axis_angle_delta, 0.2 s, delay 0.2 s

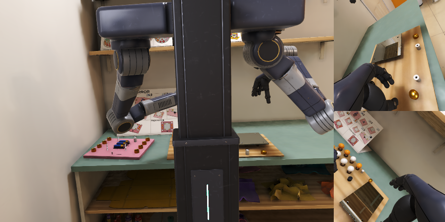R 418 -311 255, 14 3 -99, 96 26 14, 96, tips 15 -12 123, 21 106 124, 4 106 125, -13 107 122, -28 104 102. L 416 -62 81, 1 0 -100, -48 88 0, 30, tips 15 -24 124, 24 -69 125, 7 -69 126, -10 -40 66, -21 -39 59. Base. Camera -778 53 460, 98 6 -20, 5 -100 -6

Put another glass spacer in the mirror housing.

right position: 0.0 0.0 0.0
left position: -3.8 -9.1 0.0; rotation: -0.01 0.12 -0.99 2.9; gripper: 3.0; thumb: 0.0 0.0 0.0; index: 0.0 0.0 0.0; middle: 0.0 0.0 0.0; ring: 0.0 0.0 0.0; little: 0.0 0.0 0.0
base: 0.0 0.0 0.0
